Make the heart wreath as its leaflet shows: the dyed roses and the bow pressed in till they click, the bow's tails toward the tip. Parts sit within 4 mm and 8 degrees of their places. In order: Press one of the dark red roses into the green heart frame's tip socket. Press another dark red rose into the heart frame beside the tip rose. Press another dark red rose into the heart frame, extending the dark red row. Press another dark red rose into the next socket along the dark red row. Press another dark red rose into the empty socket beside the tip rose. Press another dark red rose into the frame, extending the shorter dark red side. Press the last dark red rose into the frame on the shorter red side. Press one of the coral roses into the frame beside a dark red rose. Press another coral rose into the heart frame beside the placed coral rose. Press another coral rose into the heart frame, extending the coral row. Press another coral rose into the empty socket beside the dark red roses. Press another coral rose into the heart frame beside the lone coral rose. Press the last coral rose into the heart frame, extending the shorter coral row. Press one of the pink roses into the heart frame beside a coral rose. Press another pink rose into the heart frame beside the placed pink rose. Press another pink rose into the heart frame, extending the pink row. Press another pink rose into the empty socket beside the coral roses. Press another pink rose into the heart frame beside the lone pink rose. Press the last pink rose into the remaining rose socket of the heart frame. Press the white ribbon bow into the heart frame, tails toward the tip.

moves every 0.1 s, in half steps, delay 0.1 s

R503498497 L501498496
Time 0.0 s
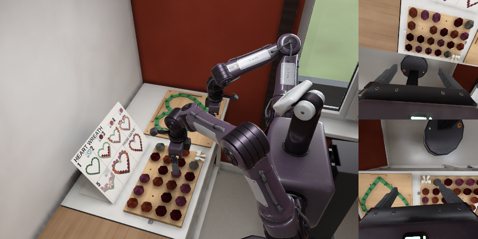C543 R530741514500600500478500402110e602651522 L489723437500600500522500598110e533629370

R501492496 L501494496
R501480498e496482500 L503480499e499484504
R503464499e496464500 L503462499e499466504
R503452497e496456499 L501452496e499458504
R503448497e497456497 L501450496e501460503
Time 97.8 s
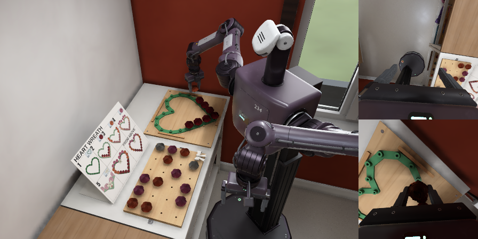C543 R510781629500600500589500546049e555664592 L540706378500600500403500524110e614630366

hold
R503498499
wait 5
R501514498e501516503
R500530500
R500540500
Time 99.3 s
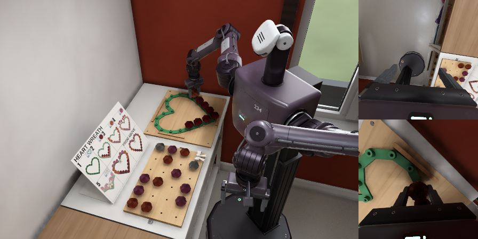C543 R509793629500600500589500546049e551672594 L540706378500600500403500524110e614630366

R500520500
R500518500
R500518500
hold
hold
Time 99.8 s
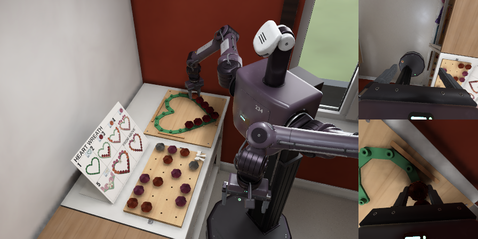C543 R509795629500600501589499546049e550673594 L540706377500600501403500524110e614630366

R500508500497500501510
R500500500497500501511
R500498500
hold
hold
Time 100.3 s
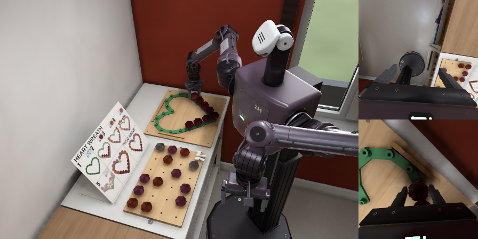C543 R509795629500600500589500546060e550673594 L539706378500600500403500524110e614630366

R503494497
R503482497
R503468497
R500446489e524470494
R496432473500498500500e531462491
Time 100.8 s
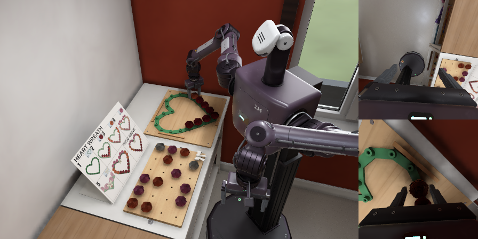C543 R509790628500600500589500546060e554668593 L540706378500600500403500524110e614630366

R491448441500494500500
R483474410500490500500
R478492395500486500500
R479498393500486500500e507500498
R480500396500486500500
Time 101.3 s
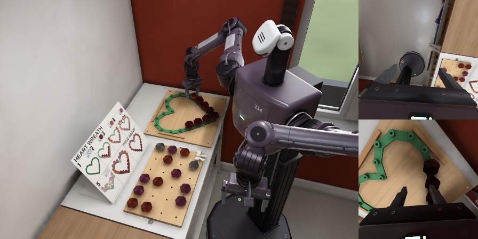C543 R504781607500600500585500553060e559663591 L540706377500600500403500524110e614630366

R482500397498486499500
R483500395498486499500
R483500393500486500500e478512507
R483502393500486500500e467518509
R485502395500486500500e454518508
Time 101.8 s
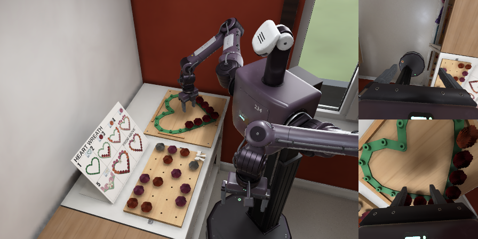C543 R499781578500600500577500564060e553665593 L540706378500600500403500524110e614630366

R485502395499486502500e444520506
R485504394499486502500e434524505
R489504395498486499500e425530501
R491506396498486499500
R492508394500486500500
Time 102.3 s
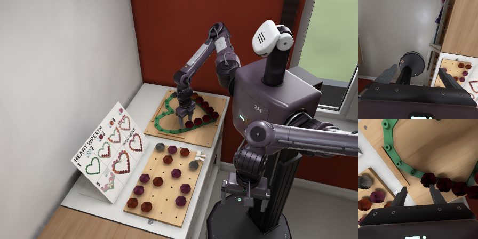C543 R494783549500600500567500574060e533672593 L540706378500600500403500524110e614630366

R494508393500486500500
R496510393500486500500
R498512399500488500500
R503512415500490500500
R504508435500492500500
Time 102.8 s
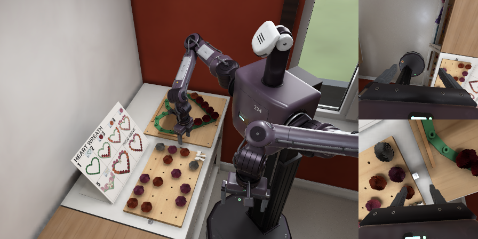C543 R492786520500600500557500582060e503681582 L539706377500600500403500524110e614630366

R504504461500494500500
R503502480
R503500493497498501500
R501500496
R503500499500500500500
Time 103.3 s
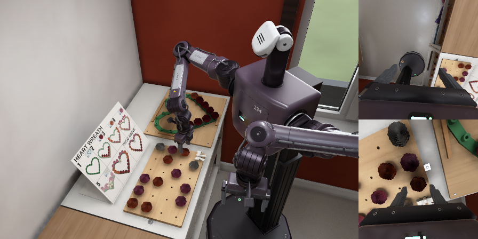C543 R493787512500600500554500584060e497684578 L540706377500600500403500524110e614630366

hold
hold
hold
hold
hold
hold
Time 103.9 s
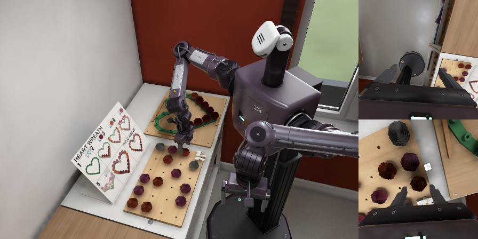C543 R493787512500600500554500584060e497684577 L540706377500600500403500524110e614630366

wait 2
R501512503
R501526503e488502491
R502536501e482504485
R500538500
R504530501
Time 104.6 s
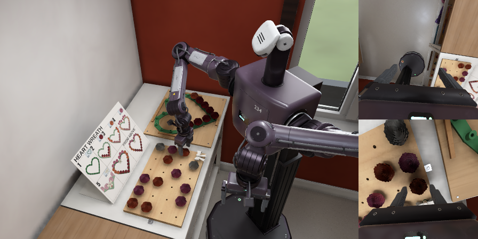C543 R493793512500600500554500584060e494685575 L540706377500600500403500524110e614630366

R504520501
R502512501
hold
hold
R502500501500500500475
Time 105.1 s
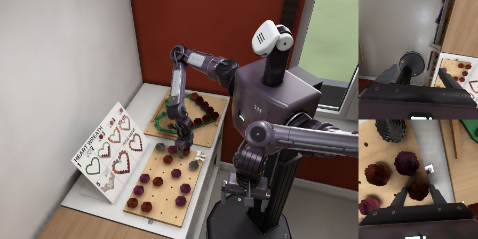C543 R493798512500600500554500584060e493686574 L540706377500600500403500524110e614630366

hold
hold
hold
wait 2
R503496499
R503484499
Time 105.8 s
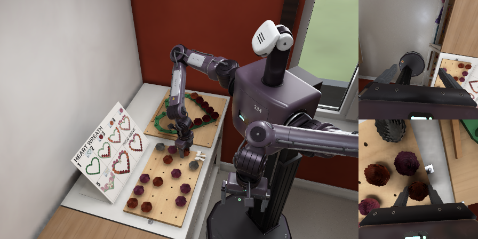C543 R493798512500600500554500584049e493686574 L540706377500600500403500524110e614630366

R500468500
R500440506
R502422518
R500434549
R497458585
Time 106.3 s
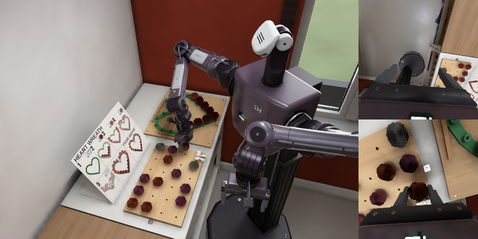C543 R492784515500600500554500584049e504680583 L540706377500600500403500524110e614630366

R497480602
R499494607e614476544
R499500607e608480531
R500500605
R500498605
